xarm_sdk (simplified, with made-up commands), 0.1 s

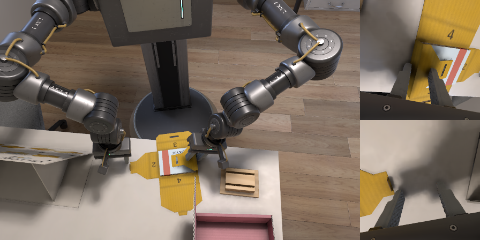R 501 -193 21, 0 -11 -99, 1 -99 11, 55. L 520 65 27, 1 -43 -90, 2 -90 43, 29. Base. Camera 902 29 905, -52 0 -86, 10 99 -5
right.set_servo_cartesian([500.7, -193.4, 21.1, 173.8, 0.1, 0.8])
right.set_gripper_position(424)
left.set_servo_cartesian([519.8, 64.6, 27.2, 154.5, 0.2, 1.4])
left.set_gripper_position(226)
base.move(0.0, 0.0, 0.0)

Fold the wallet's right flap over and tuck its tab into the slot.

right.set_servo_cartesian([500.2, -190.7, 13.3, 173.8, 0.1, 0.8])
left.set_servo_cartesian([519.9, 64.9, 24.2, 154.9, 0.3, 1.4])
left.set_gripper_position(223)
base.move(0.1, 0.0, 0.0)
